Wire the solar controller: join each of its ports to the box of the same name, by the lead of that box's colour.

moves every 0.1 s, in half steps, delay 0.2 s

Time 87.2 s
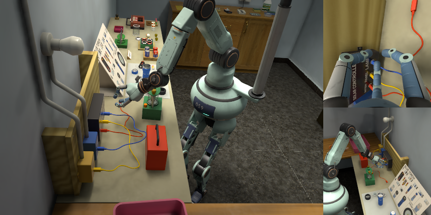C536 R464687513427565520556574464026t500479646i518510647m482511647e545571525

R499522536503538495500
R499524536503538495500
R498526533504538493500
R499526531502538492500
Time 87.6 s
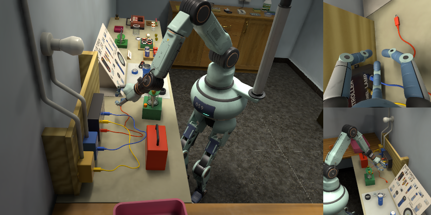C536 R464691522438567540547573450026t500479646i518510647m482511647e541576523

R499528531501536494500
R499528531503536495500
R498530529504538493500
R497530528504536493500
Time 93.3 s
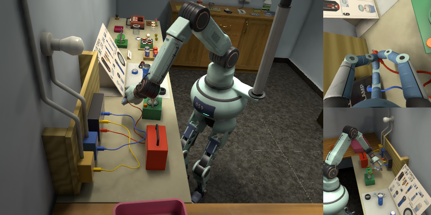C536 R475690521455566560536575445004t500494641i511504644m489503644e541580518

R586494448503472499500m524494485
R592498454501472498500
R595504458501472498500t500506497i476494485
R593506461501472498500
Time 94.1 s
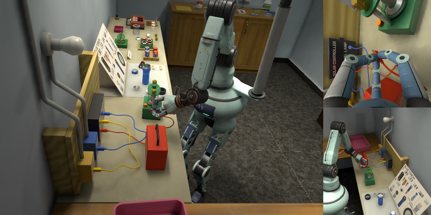C536 R512689498433565536556576467004t500494641i511504644m489504644e566570510

R575520436501470498500
R561524428501470498500
R551526421500470496500
R537526413500470496500i475494484m525494484
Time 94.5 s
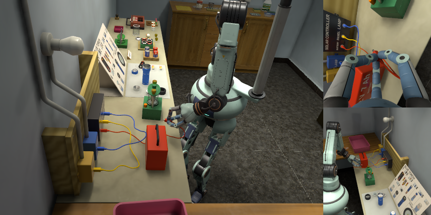C536 R529693485427565521562576481004t500494641i511504644m489504644e576571504

R523524410499470497500
R512522414498474499500
R505520426498478499500
R500516444498482499500t500504497
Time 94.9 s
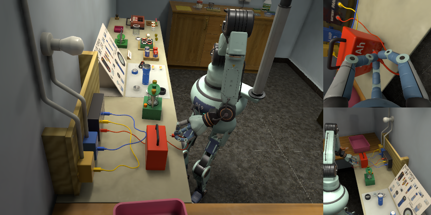C536 R536698468425566507566575494004t500494641i511504644m489504644e582576497

R498510461498488499500
R499504481500494500500t500504498
R499500493
hold
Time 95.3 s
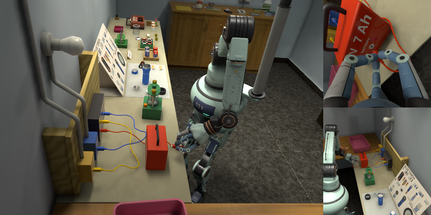C536 R537701454425567497566575503004t500494641i511504644m489504644e582581493

hold
R487512502497496505500
R474522502496494512500
R477520501t500504498i474494483
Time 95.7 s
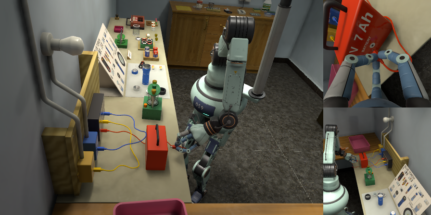C536 R537701454425566496566575503004t500494641i511504644m489504644e582581493

R485512499m526494483
R491506500
R494504499
R496502500t500503498
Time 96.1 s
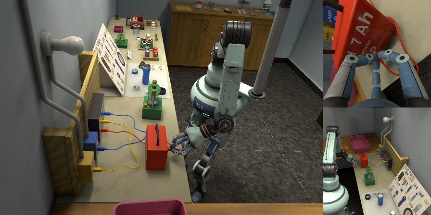C536 R532705454422562494562578504004t500494641i511504644m489504644e580585490

R496502500
R493502501
R489504499
R485502499
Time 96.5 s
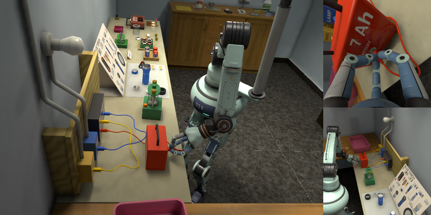C536 R531705454422562494562578504004t500494641i511504644m489504644e579586490

R482502500m525494484
R482502500t500502499i475495484m525495484
R485502499
R489502499502500501500
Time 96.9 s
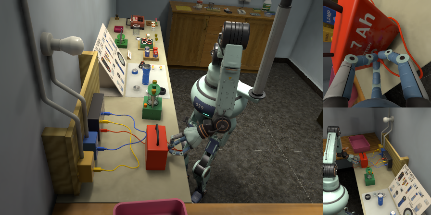C536 R529706454422562494562578504004t500494641i511504644m489504644e578586490

hold
Rt500501500i475494485
hold
R493502501
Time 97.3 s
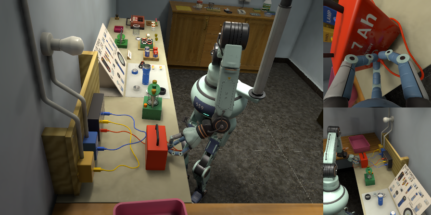C536 R529705453422562494562578504004t500494640i511505643m489505643e578586490

Ri475494484
R500502500i474494483
R508502502
Rm527494482
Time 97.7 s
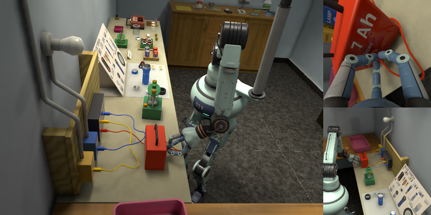C536 R528706453422562494562578504004t500494641i511505643m489505644e577586490

R506500501i473494482m527494482
R506500501
hold
R500500500500500500500
hold
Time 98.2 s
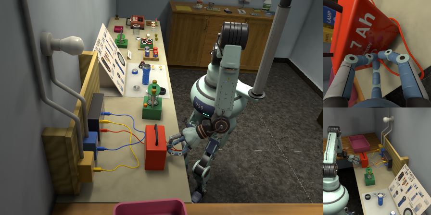C536 R528706454422562494562578504005t500493641i511504643m489504643e578586490

Ri473495483
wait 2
Rt500501500i486496493m514496493
Rt500501500i499500500m501500500
Rt500498500i502501500m498501500
Rt500496500i503502500m497502500
R500500500
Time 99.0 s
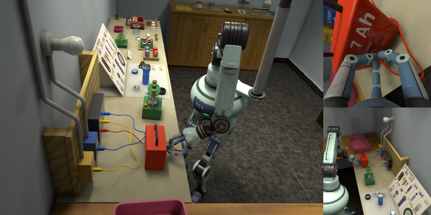C536 R528706454422562494562578504006t500493642i512504644m488504644e578586490

hold
Rt500496502i501502501m499502501
Rt500493503i502503501m498503501
R502500501t500492504i503504502m497504502
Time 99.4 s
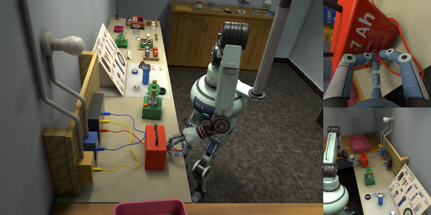C536 R529706454422562494562578504013t500489642i515506644m485506644e578586490

R504500500t500493503i503503502
R507498499m498502501
R509494500t500497501i502501501m499502501
R512490502i501501500
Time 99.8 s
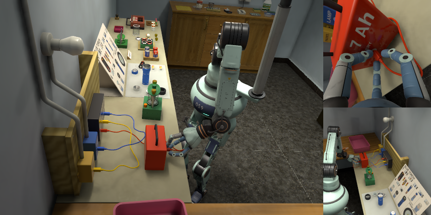C536 R529706454422562494562578504024t500480646i518510646m482509646e578586490

R517486502
R527478501t500488500i510506500m490506500
R538466502t500484500i514508500m486508500
R548450503
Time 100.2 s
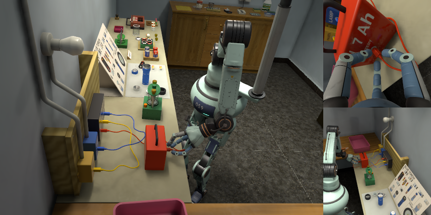C536 R532703454422562494562578504028t500478647i519511646m481511647e580585491

R553434503i507504500
R553424503
R548420503500500500500
R542424502
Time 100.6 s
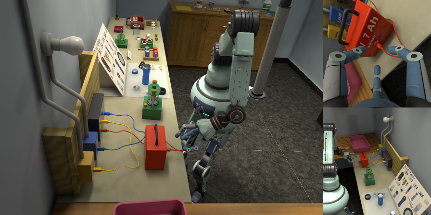C536 R543691454422562494562578504058t500463647i532518647m468519647e586576496

R536430501
R529444502
R521458500
R512476499
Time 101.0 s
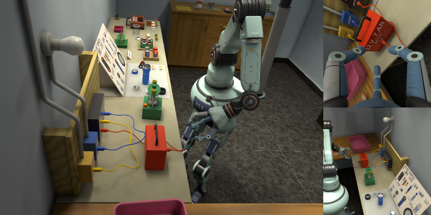C536 R552675455422562494562578504059t500463647i533518647m468519647e591566507

R504490500
hold
hold
hold
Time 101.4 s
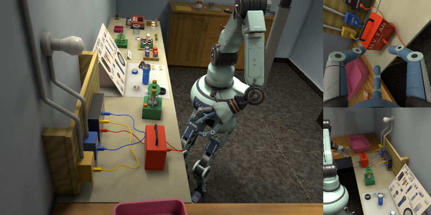C536 R554671455422562494562578504059t500463647i533518647m468519647e593563511

hold
hold
hold
hold
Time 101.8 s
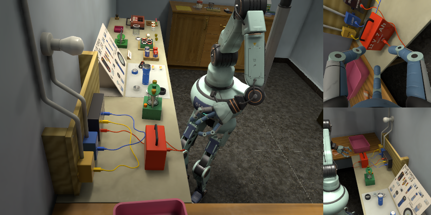C536 R554671455422562494562578504059t500463647i533518647m468519647e593563511

hold
hold
hold
hold
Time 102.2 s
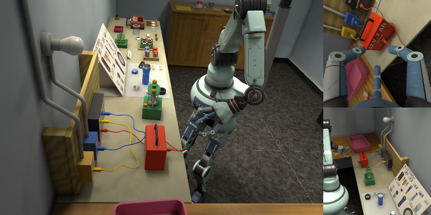C536 R554671455422562494562578504059t500463647i533518647m468519647e593563511

done
